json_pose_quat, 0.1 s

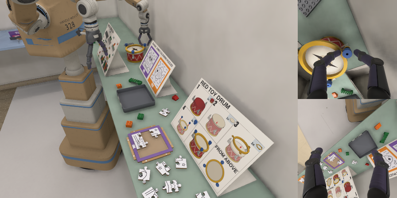R 338 -286 338, 0 0 -100, 21 98 0, 126, tips 0 -74 146, 0 74 147. L 429 447 117, 0 0 -100, 100 6 0, 33, tips 0 25 146, 0 -24 146. Base. Camera 729 -1078 765, -14 77 -63, 99 16 -2
{"right": {"position": [0.338, -0.286, 0.338], "rotation": [0.000, 0.104, 0.995, -0.001], "gripper": 0.126, "thumb": [0.000, -0.074, 0.146], "index": [0.000, 0.074, 0.147]}, "left": {"position": [0.429, 0.447, 0.117], "rotation": [0.002, -0.686, -0.728, 0.000], "gripper": 0.033, "thumb": [0.000, 0.025, 0.146], "index": [0.000, -0.024, 0.146]}, "base": [0.000, 0.000, 0.000]}

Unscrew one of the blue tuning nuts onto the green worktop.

{"left": {"position": [0.428, 0.446, 0.117], "rotation": [0.001, -0.685, -0.728, 0.000], "gripper": 0.023, "thumb": [0.000, 0.020, 0.146], "index": [0.000, -0.019, 0.147]}}
